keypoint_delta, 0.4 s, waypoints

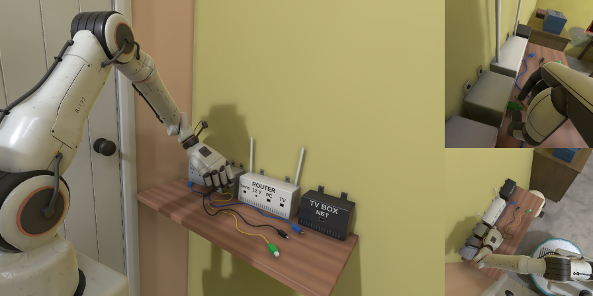R 15 361 878, 26 93 28, 71 1 -70, 13, tips 25 42 155, 25 90 157, 9 63 104, -14 58 90, -31 57 82. Base. Camera 1228, 1 23 97, 100 -5 0

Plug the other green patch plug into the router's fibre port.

R470472466504500495497500501t500500500i500499500m500499502r500499504l501499502 B500500500
